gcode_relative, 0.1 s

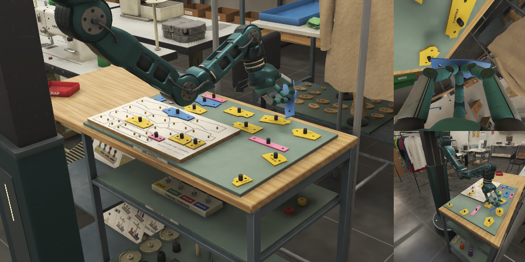R 689 -82 121, 71 -17 -68, 70 17 69, 7, tips 0 -11 152, 10 6 152, -11 6 152. Base. Camera -480 -1097 725, 56 71 -42, 77 -64 -5

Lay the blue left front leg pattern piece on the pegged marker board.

G91 G1 X-3.4 Y3.7 Z2.3 A4.8 B-2.1 C-7.8 S0.0
M100 (index) -1.7 -1.3 -1.3
M100 (middle) 1.0 -0.5 -1.0
